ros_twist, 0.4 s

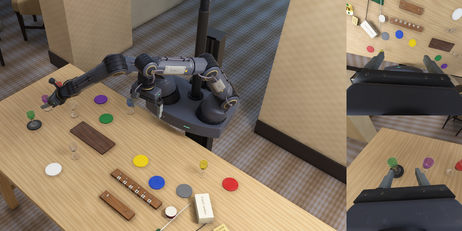R 463 -647 946, 24 -75 -62, -95 -30 0, 60. L 513 29 1277, 0 0 -100, 0 -100 0, 110. Base. Camera 1465 656 2346, -64 -34 -69, -50 86 4

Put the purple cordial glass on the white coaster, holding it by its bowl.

right_twist: {linear: {x: -0.096, y: -0.068, z: 0.038}, angular: {x: 0.47, y: 0.09, z: -0.51}}
right_gripper: {position: 0.075}
left_twist: {linear: {x: -0.001, y: -0.001, z: 0.000}, angular: {x: 0.00, y: 0.00, z: 0.00}}
left_gripper: {position: 0.110}
cmd_vel: {linear: {x: 0.000, y: 0.000}, angular: {z: 0.000}}
